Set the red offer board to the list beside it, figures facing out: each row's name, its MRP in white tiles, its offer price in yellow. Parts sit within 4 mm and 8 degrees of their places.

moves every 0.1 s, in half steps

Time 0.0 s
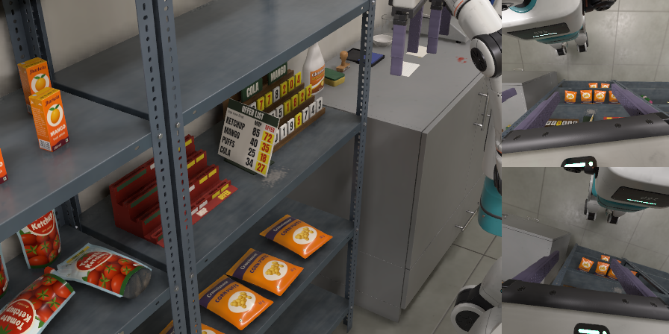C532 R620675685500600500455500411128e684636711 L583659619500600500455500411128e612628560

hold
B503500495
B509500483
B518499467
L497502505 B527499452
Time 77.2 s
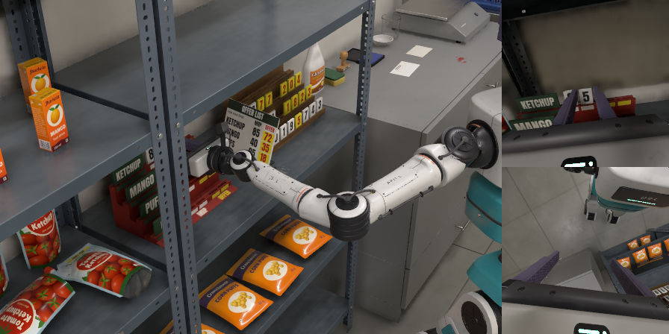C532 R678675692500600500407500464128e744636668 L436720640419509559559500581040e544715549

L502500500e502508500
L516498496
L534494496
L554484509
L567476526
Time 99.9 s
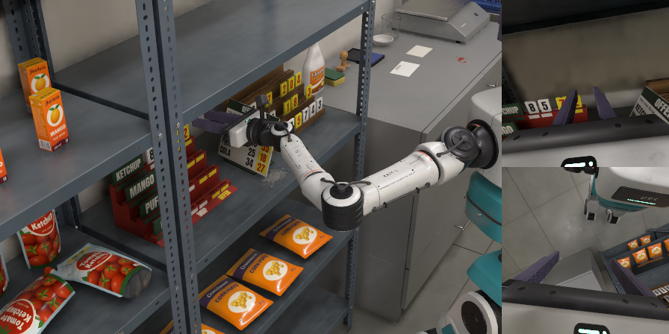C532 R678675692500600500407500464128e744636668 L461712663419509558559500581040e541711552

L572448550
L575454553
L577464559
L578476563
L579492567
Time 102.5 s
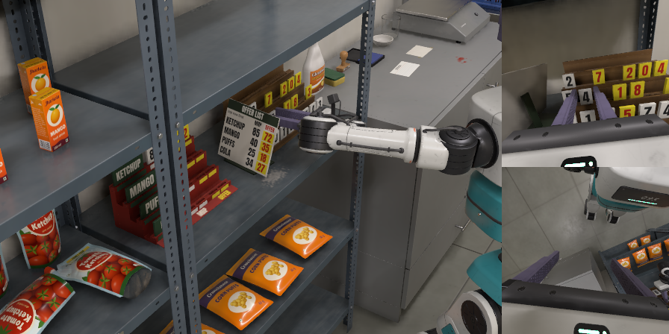C532 R678675692500600500407500464128e744635668 L509737708419509558558500581040e533699609

hold
hold
hold
L500490500
L500470500
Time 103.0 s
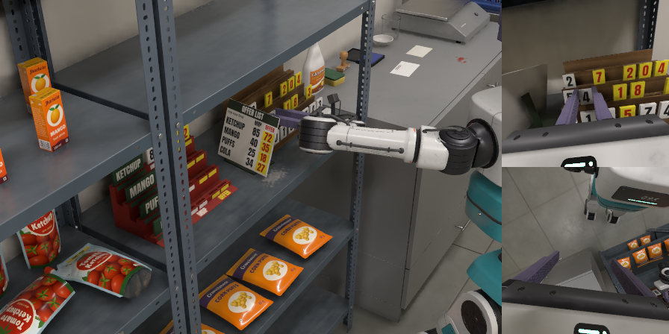C532 R678675692500600500407500464128e744635668 L509737708419509558558500581031e533699608

L505462497
L516466490
L518470483e499484488
L515468478
L503454472
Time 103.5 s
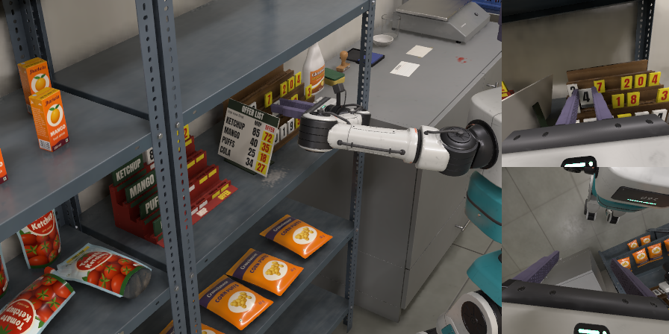C532 R678675692500600500407500464128e744636668 L513727705419509558559500581031e533695604

L486434469498500500500
L472422464
L466420457499500502500
L460426448
L451436438
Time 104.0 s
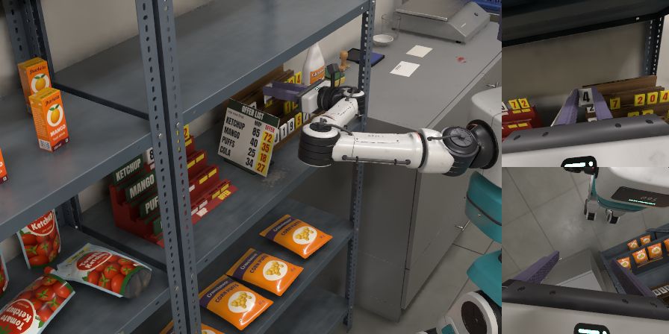C532 R678675692500600500407500464128e744636668 L505707694419509558559502581031e532694585

L446454427499498502500
L443474420
L440486418499500502500
L440496416499500502500
L440504416499500502500e541558417
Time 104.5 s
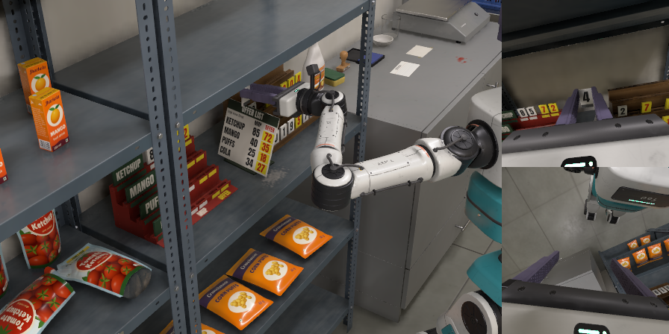C532 R678675692500600500407500464128e744636668 L489700672419509558558504581031e538705559

L438508419497500503500e543554427
L437514421e544546439
L435522422e544540447
L435530424499500502500
L436534427497500503500
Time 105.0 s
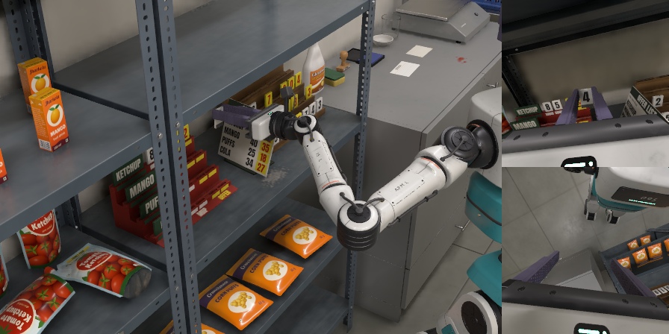C532 R678675692500600500407500464128e744636668 L471705650419508558559507581031e550718542

L435538430e531508467
L435540430496498501500e527508475
L435540430e522504480
L435542432499500502500e515494484
L439540439499500502500e508492490
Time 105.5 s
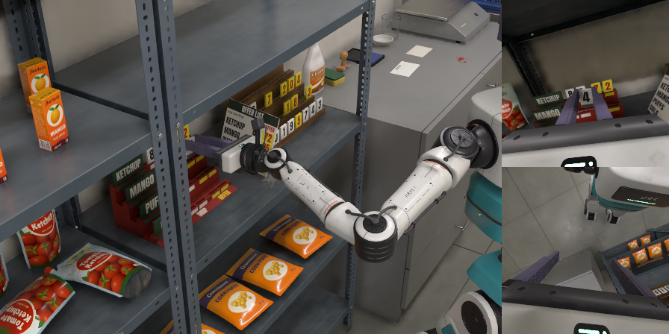C532 R678675692500600500407500464128e744636668 L453716631419508558558510581031e556718535

L445534452e500492498
L454528472498498500500e488494509
L462522495e480502519
L473512507e482504519
L487506505e490502511
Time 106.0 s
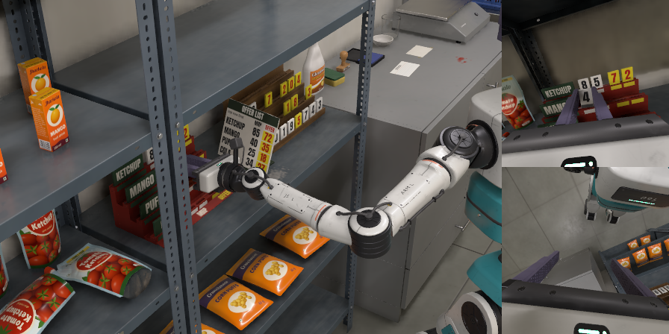C532 R678675692500600500407500464128e743636668 L441723625418508557558511581031e554717537

Le499500502
hold
hold
L495504503500502498500
L490506509
